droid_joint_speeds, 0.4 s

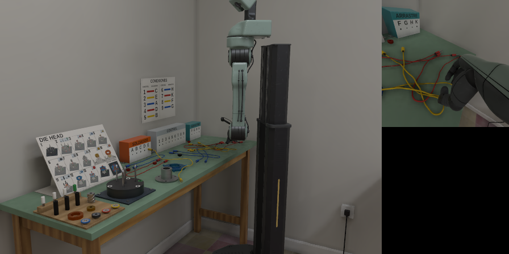R joints 104 -9 110 10 -61 17, 37 -458 45, 31 -14 -94, -43 -90 -1, 11, tips 22 36 129, 23 77 131, 8 53 89, -13 49 79. Torso joints 778. Base. Camera 550 1872 586, -11 -98 -18, -99 11 0

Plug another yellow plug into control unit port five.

[0.00, 0.00, 0.00, 0.00, 0.00, 0.00, 0.91, 0.000, 0.000, 0.000, 0.000, 0.000, 0.000, 0.000, 0.000, 0.000, 0.000, 0.000, 0.000, 0.000, 0.018, -0.001, -0.322]
